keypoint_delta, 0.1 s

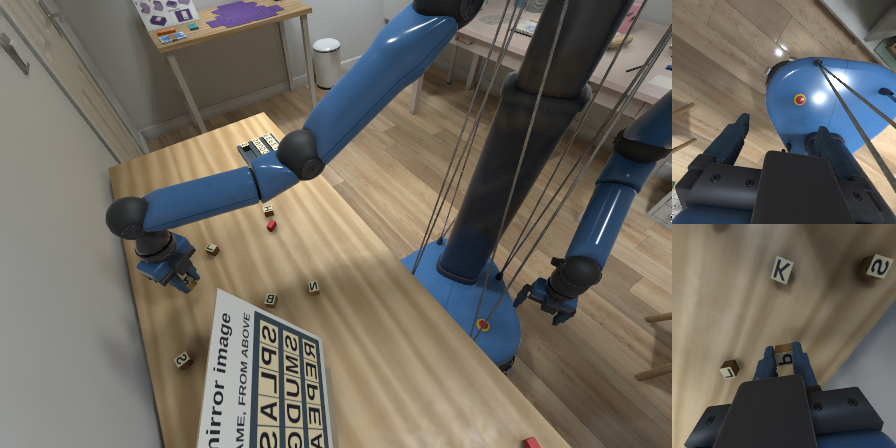R -376 604 341, -1 100 0, -40 -1 -91, 25. L 530 872 364, 0 100 0, -84 0 54, 94. Base. Camera 1448, -4 77 63, 100 6 0

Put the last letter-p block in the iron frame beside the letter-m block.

R504488535495501490501500509 L500500500 B500500500
